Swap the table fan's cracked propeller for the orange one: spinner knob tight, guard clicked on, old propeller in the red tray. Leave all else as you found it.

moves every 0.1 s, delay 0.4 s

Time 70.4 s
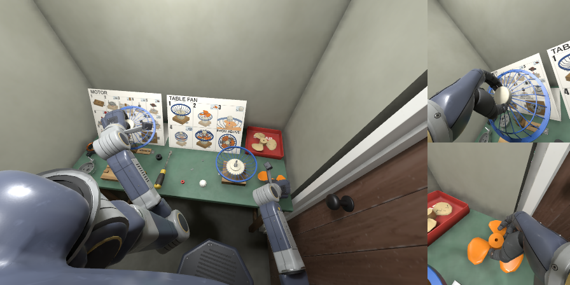C551 R574670330499584554600500503033t515513624i515580625m506543574r490540566l479539560e556629223 L411608364480584551543554428038t515480624i523427625m507428626r490457556l478458551e469627271

hold
hold
hold
Rt500505500i500495500
hold
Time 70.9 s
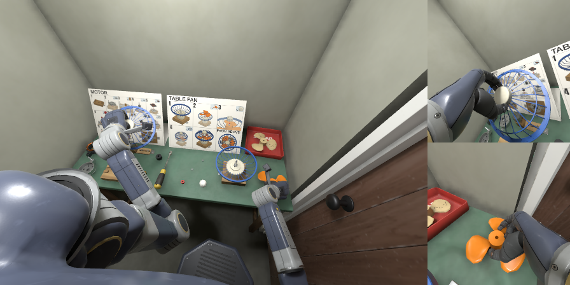C551 R574673330499584555600500503033t515513624i515580625m506543574r490540566l479539560e556629223 L411608364480584551543554428038t515480624i523427625m507428626r490457556l478458551e469627271

Rt500505500i500495500
Rt500504500i500495500
Rt500504500i500495500
Rt500504500i500495500
Ri500496499
Rt500512497i501488497m500500498r500501498l500500498
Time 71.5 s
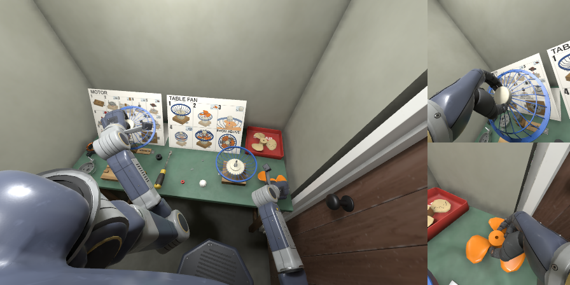C551 R574673330499584555600500503026t515518624i515575625m506543574r490540566l479539560e556629223 L411608364480584551543554428038t515480624i523427625m507428626r490457556l478458551e469627271

Rt501521495i502480494m500500497r500500497l501500497
Rt502523494i503478494m500500497
R501492499t502523494i503477494m500500497r500500497l501501497
R501479499m500500497r500500497
R502466498m500500497l500500498
